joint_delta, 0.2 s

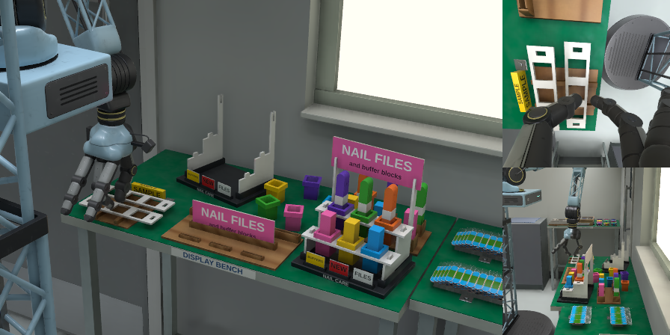R joints -44 66 -26 136 -55 -30 -102, 407 103 837, -2 0 -100, -100 -8 2, 14, tips 0 -20 176, 30 125 157, 0 18 178, -30 125 157. Torso joints 717. Camera -756 -957 1605, 78 48 -41, 53 -85 2

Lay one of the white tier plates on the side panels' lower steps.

R498512501495509494497501t500501500i500500500m500499500r500500500
